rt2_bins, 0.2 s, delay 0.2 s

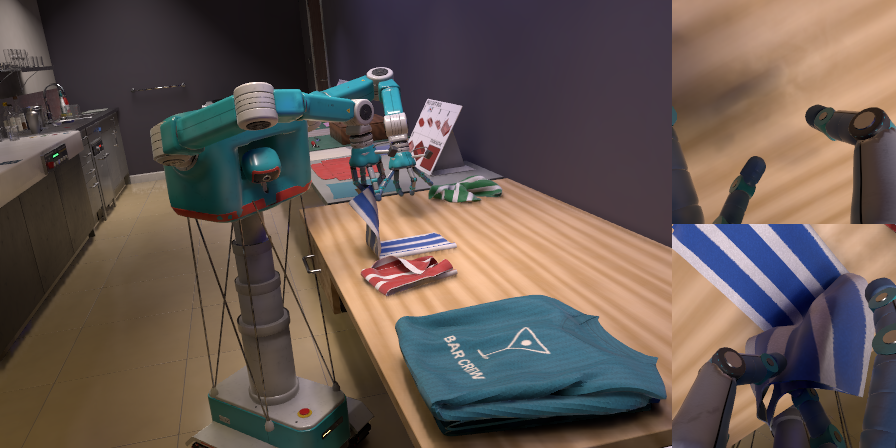R 453 32 967, 6 7 -100, -67 -74 -9, 0, tips 0 -7 120, 75 0 122, 0 4 119, -75 0 122. L 383 330 883, 17 -13 -98, 89 -41 21, 46, tips 0 30 123, 96 0 108, 0 -29 123, -96 0 108. Base. Camera 1345 -1269 1357, -59 75 -29, 80 59 -11

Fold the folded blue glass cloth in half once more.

0 127 120 128 128 128 121 255 128 128 128 128 128 128 128 128 128 128 128 128 127 130 128 128 128 128 162 128 128 128 128 128 128 128 128 128 128 128 128 129 127 134
